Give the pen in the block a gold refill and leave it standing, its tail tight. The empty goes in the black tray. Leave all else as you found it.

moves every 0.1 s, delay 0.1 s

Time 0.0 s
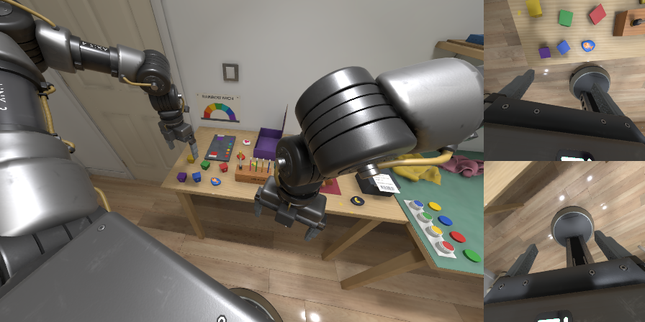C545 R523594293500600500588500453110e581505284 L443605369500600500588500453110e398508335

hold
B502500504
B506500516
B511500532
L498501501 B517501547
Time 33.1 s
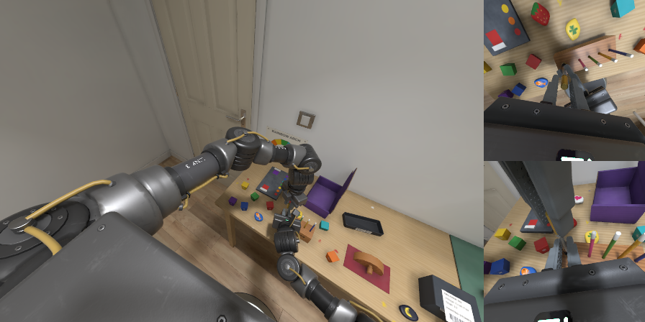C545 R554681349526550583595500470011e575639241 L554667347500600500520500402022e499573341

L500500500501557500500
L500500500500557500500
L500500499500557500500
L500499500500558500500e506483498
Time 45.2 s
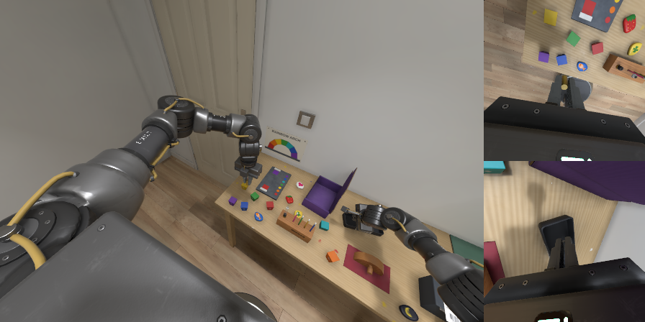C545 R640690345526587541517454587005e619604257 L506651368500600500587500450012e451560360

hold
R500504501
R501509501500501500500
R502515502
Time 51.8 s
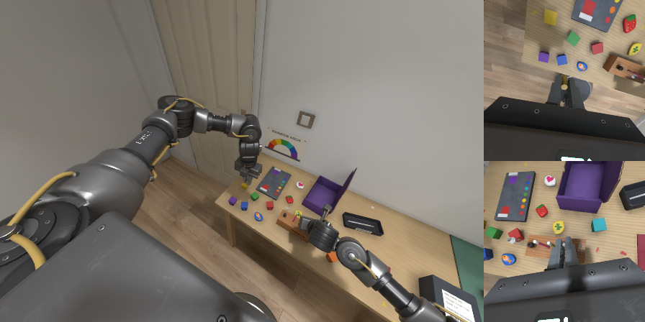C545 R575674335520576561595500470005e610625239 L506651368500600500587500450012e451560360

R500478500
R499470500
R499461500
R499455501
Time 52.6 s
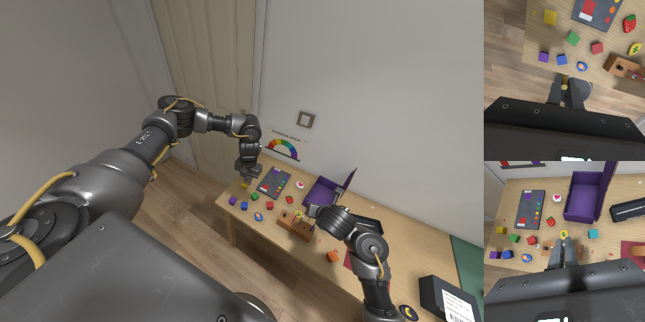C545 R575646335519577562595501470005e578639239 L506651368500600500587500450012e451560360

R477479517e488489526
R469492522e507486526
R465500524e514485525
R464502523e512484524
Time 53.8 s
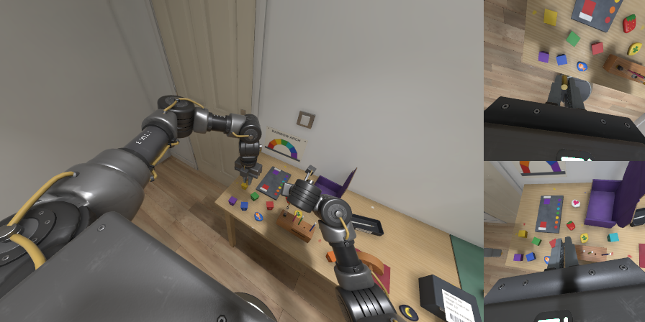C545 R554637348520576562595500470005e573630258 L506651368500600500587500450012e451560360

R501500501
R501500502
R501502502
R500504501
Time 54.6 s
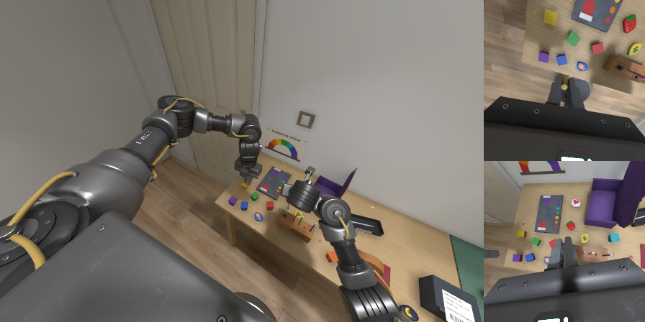C545 R554639349520576561595500469005e576629258 L506651368500600500587500450012e451560360

R500506499
R500506499
R500505500
R500505500
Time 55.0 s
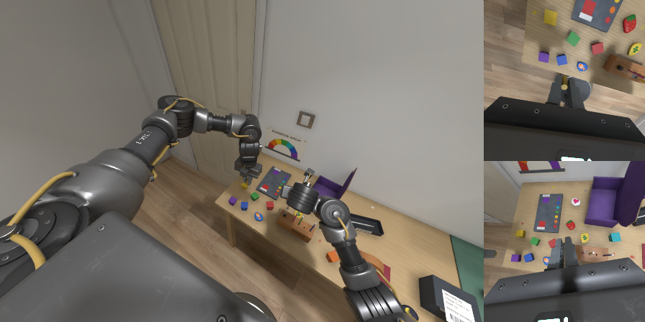C545 R554642349520576561595500469005e579629258 L506651368500600500587500450012e451560360

R500505500
R500506500
R500506500
R500505500
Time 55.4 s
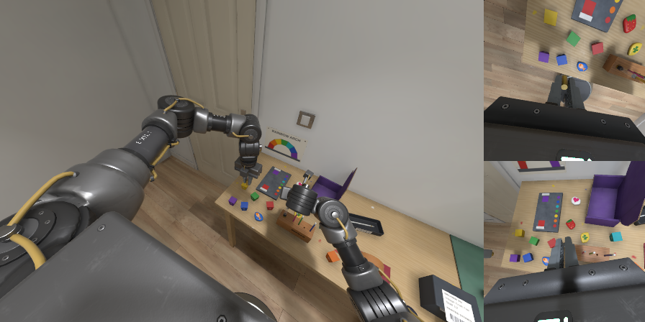C545 R554644349520576561595500469005e581628258 L506651368500600500587500450012e451560360

hold
R500501499
hold
hold
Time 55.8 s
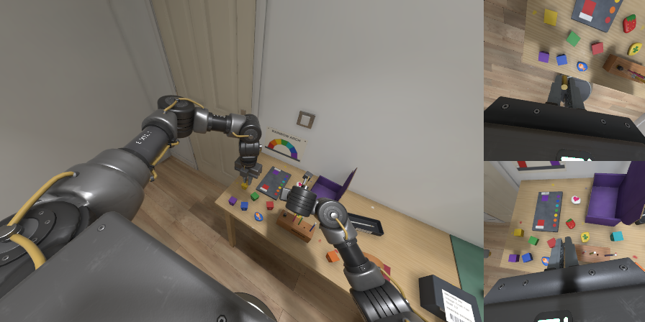C545 R554646349520576561595500470005e582628258 L506651368500600500587500450012e451560360

R500504500
R500510500
R500519500
R500526500
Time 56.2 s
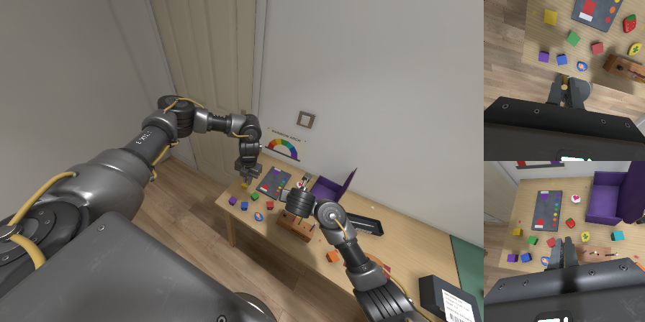C545 R554650349520576561595500469005e586627258 L506651368500600500587500450012e451560360

R500531500
R500531500
R500527499
R501522499
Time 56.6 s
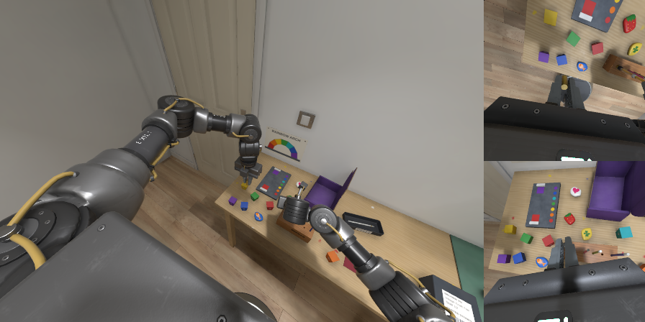C545 R554662349520576561595500469005e594622260 L506651368500600500587500450012e451560360

R500514500
R500508500500500500521
hold
hold
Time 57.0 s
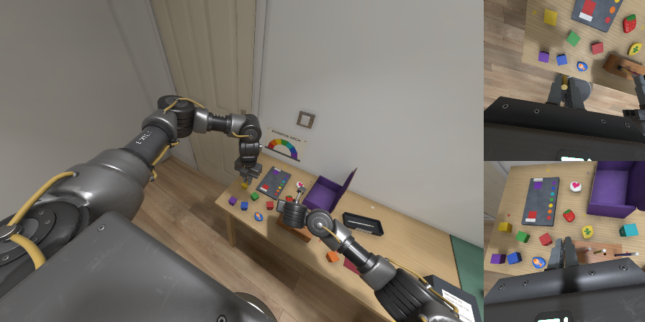C545 R554667349520576561595500469005e595621260 L506651368500600500587500450012e451560360

hold
R499500499
hold
L501500499
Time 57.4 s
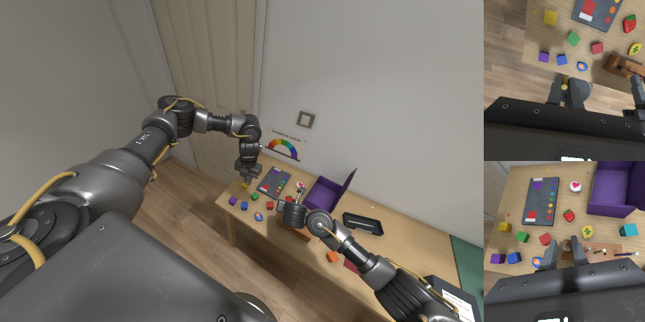C545 R554667349520576561595500469026e595621260 L506651368500600500587500450012e451560360

R499503501502500499500 L506501497
R499508501505500498500 L514501494
R500516500510500497500 L526502488e525501497
R501522499514500496500e512472520 L537503483e536502495
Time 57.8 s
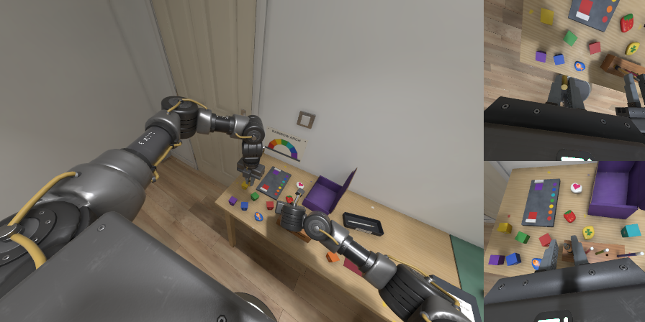C545 R554669349522573565595500469026e598618262 L510651367500600500587500450012e454561360

R502524499516499495500 L545505480e544504492
R501525498516499495500 L548505479
R501519499513500496500 L548504478
R500512500508500497480 L548504478
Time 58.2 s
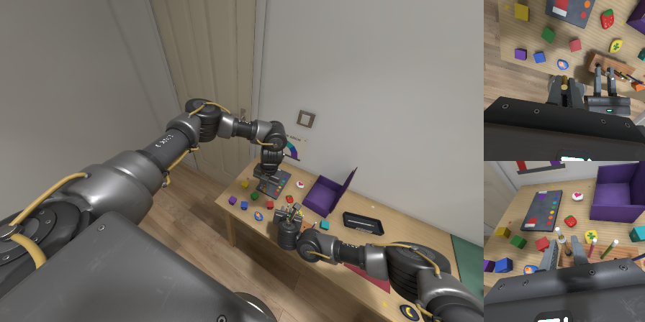C545 R554678349525555580595500470026e598608272 L528652359500600500587500450012e470561356

R500506499504500499500 L545506479
R500502499 L541507481
L533508484
L525509488
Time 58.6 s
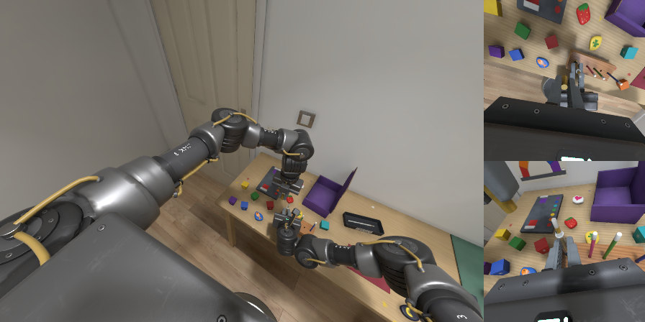C545 R554680350526550583595500470011e594607275 L547655350500600500587500450012e489564349

L516508493e518502488
L509506496
L505502498
hold
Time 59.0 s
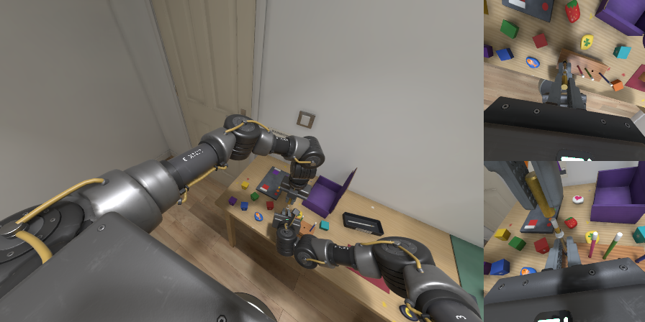C545 R554681349526550582595500470011e593607275 L553659347500600500587500450012e497567343

hold
hold
hold
hold
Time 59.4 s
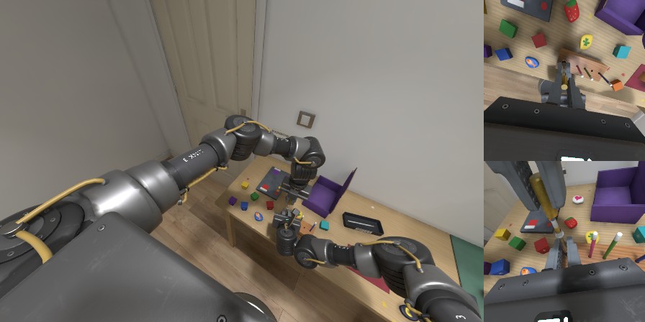C545 R554681349526550582595500470011e593607275 L553659347500600500587500450012e498567343

hold
L499501500
L499504500
L499507500
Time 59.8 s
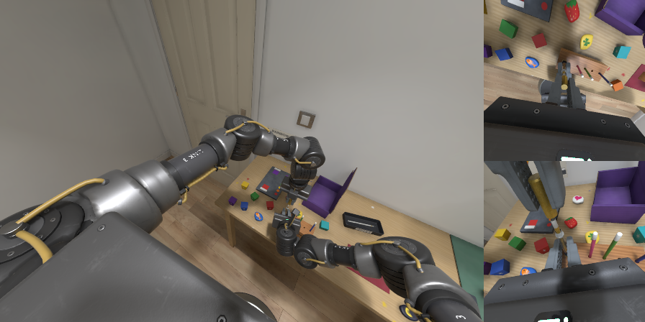C545 R554681350526550582595500470011e593607275 L553659347500600500587500450012e498567343

L500511500
L500513500
L500513499
L500510500
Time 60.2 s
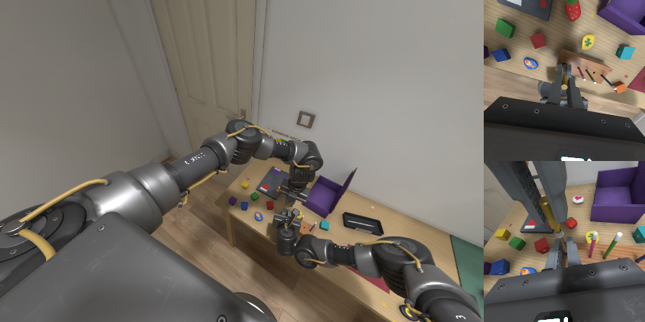C545 R554681349526550582595500470011e593607275 L553664347500600500587500450012e498570342

L500506500
L500503500500504500500
L500502500500523500500
L500502500500544500500
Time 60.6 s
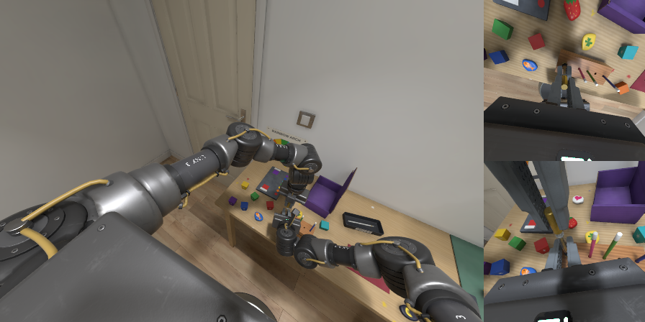C545 R554681350526550582595500470011e593607275 L553666347500600500584500445012e499572341

L500502500500555500500e505486499
L499502500500558500500
L499502499501558500500
L499502499501559500500
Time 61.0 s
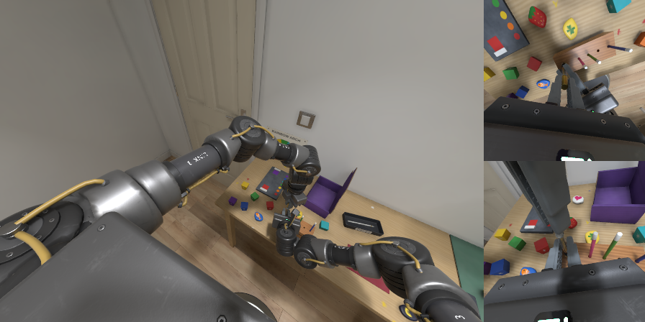C545 R554681350526550583595500470011e593607275 L553666347501600500523500403012e500567341

L499502499500559501500
L499502499500559501500e505492497
L500502500500559500500e503498499
L500502500500558500500e500502500
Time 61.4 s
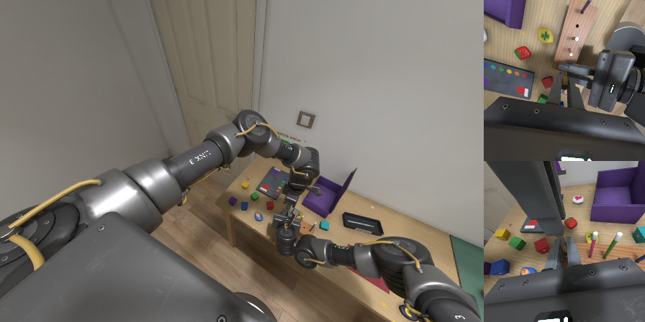C545 R554681350526550583595500470011e593607275 L553666347500600500442500419012e502562340

L499503501500558500500e500503500
L499503501500559500500e500500499
L499503501500558500500e500502500
L500503501500558500500e501502499
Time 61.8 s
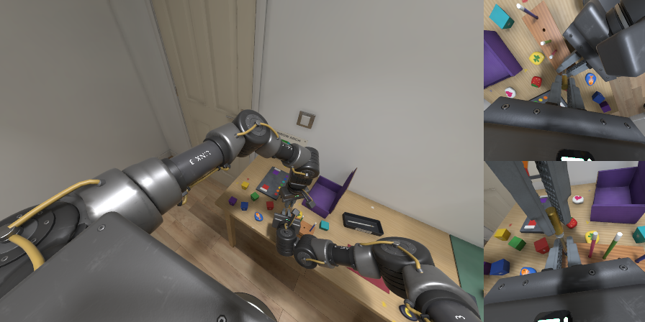C545 R554681350526550582595500469011e593608275 L553666347500600500401500488012e502562340

L500502501500558500500e499503500
L499500500500558500500e499499500
L499500500500558499500e498500502
L499500500500558500500e499499500
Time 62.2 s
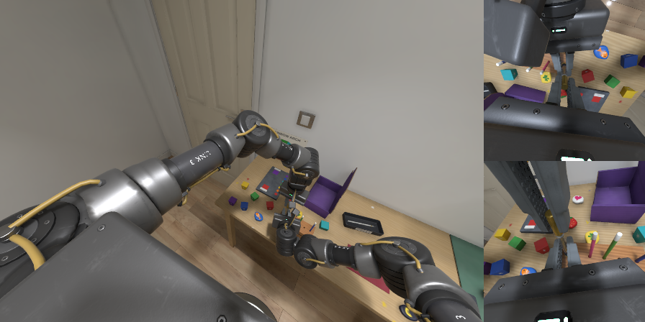C545 R554681350526550582595500470011e593607275 L553667347500600500425500566012e502562340

R500500499500500500500 L499500500500558500500e499502501
L499500500500557500500e500499500
L500501500500558500500e500499499
L500501500500558500500e501500499
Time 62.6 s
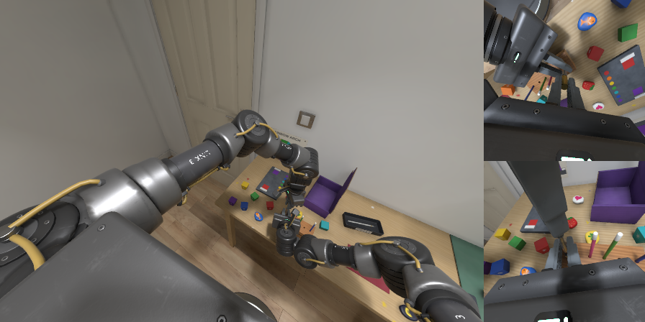C545 R554681349526550582595500470011e593607275 L553667347500600500498500600012e502563340

L500500500500558500500e501501500
R500500500 L500500501500558500500e500503501
L500500501500557500500
L500500501500553500500
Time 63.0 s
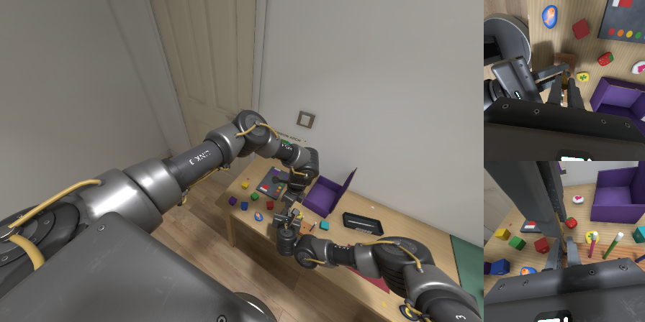C545 R554681349526550582595500470011e593607275 L553667347500600500573500569012e502562340

L500500500500535500500
hold
hold
hold
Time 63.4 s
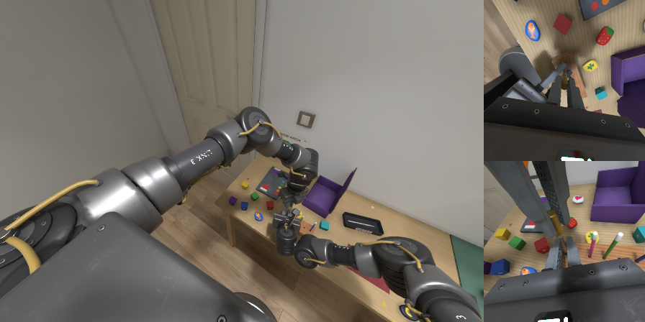C545 R554681349526550582595500470011e593607275 L553667347500600500594500534012e503559340

L500500501500500500510
L500500501500495500500
L500500500500477500500
L500500499500457500500
L500500499500446500500
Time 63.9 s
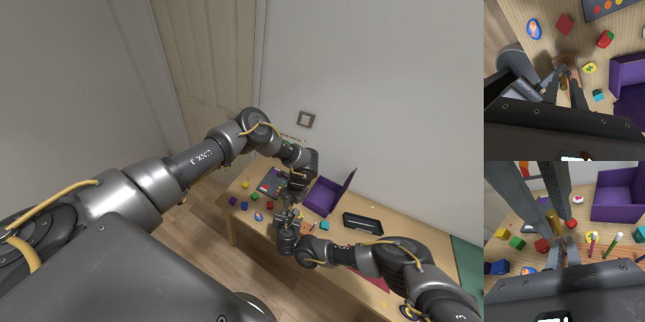C545 R554681349526550583595500470011e593607275 L553667347500600500589500546022e503560340

L500500500500444500500
L500500500500444500500
L500500499500445500500
L500500500500445500500
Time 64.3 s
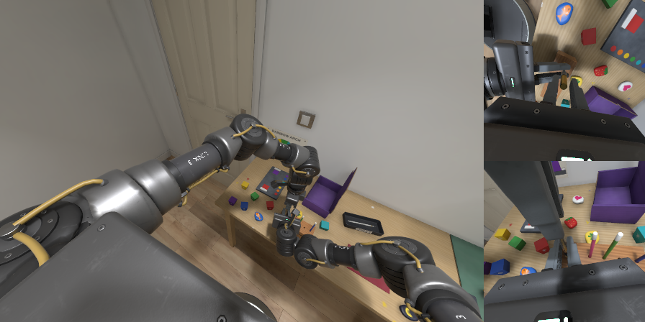C545 R554681349526550582595500470011e593607275 L553667347500600500521500598022e500568341

L500500500500444500500
L500500500500445500500
L499500499500445500500
L499500499500444500500
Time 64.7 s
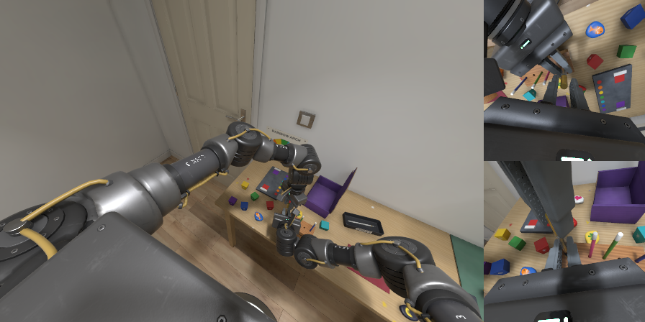C545 R554681349526550582595500470011e593607275 L553667347500600500444500583022e498573341

L500500500500444500500
L500501500500444500500e500506498
L500500500500444500500e501500499
L500500500500445500500e502500499
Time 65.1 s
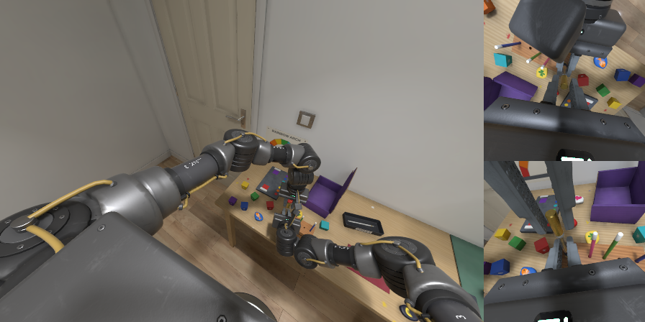C545 R554681349526550582595500470011e593607275 L553667347500600500401500516022e497576341

L500500500500445500500e500499500
L500500500500445500500e501499500
L500500500500444500500e499499500
L500500500500444500500e500501499
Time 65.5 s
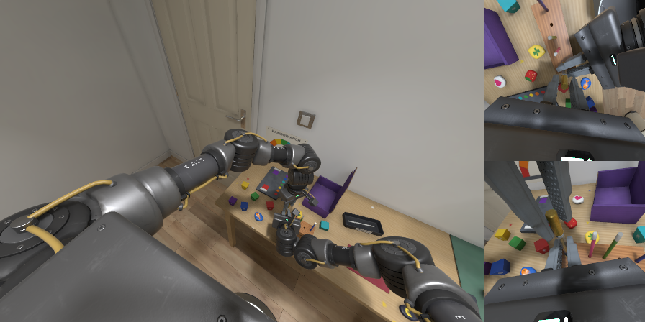C545 R554681349526550583595500470011e593607275 L553667347500600500414500449022e497576341

L500500500500444500500e500501499
L500500499500444500500e501501499
L500500499500444500500e499498500
L500500500500445500500e500497500
